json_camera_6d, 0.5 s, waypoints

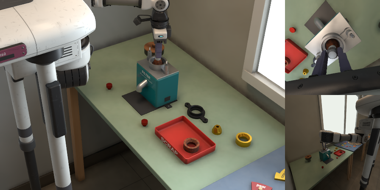R 62 -166 1862, -2 79 61, -7 -61 79, 25. Base. Camera 1212, 2 -79 -61
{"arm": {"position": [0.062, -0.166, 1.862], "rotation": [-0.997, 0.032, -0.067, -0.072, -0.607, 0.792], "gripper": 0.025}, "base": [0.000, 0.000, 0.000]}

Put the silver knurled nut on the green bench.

{"arm": {"position": [0.062, -0.166, 1.862], "rotation": [-0.281, 0.580, -0.765, -0.960, -0.182, 0.215], "gripper": 0.000}, "base": [0.000, 0.000, 0.000]}
